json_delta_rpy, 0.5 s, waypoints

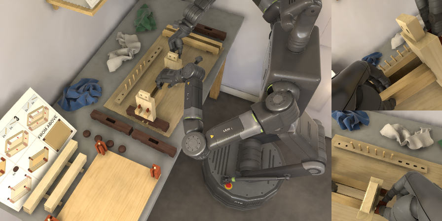R 472 -112 182, -22 47 -85, 86 -32 -40, 0, tips 15 38 124, 16 56 125, 6 45 62, -10 43 55, -22 42 50. L 492 29 134, 20 -3 -98, -94 26 -20, 15, tips 16 -31 124, 22 -61 125, 4 -62 125, -13 -62 121, -27 -57 108. Base. Camera 245 868 1223, 16 -53 -83, -97 -25 -3

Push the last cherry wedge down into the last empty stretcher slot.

{"right": {"position": {"x": 1.8, "y": 0.6, "z": -3.5}, "rotation": {"roll": -1.0, "pitch": -4.6, "yaw": 0.0}, "thumb": {"thumb_x": 0.9, "thumb_y": 8.4, "thumb_z": -3.0}, "index": {"index_x": 1.1, "index_y": -8.9, "index_z": -3.1}, "middle": {"middle_x": 0.0, "middle_y": 0.0, "middle_z": -0.2}, "ring": {"ring_x": -0.3, "ring_y": -0.6, "ring_z": 0.2}, "little": {"little_x": 0.7, "little_y": -1.0, "little_z": 0.7}}, "left": {"position": {"x": 0.2, "y": -0.4, "z": -0.6}, "rotation": {"roll": -0.6, "pitch": 0.2, "yaw": 0.0}, "grip": 0.00, "thumb": {"thumb_x": 2.6, "thumb_y": -23.1, "thumb_z": -8.2}, "index": {"index_x": -1.9, "index_y": 13.0, "index_z": -4.9}, "middle": {"middle_x": -0.1, "middle_y": 4.6, "middle_z": -1.8}, "ring": {"ring_x": 0.6, "ring_y": 3.8, "ring_z": -1.3}, "little": {"little_x": -0.1, "little_y": 0.0, "little_z": 0.0}}}
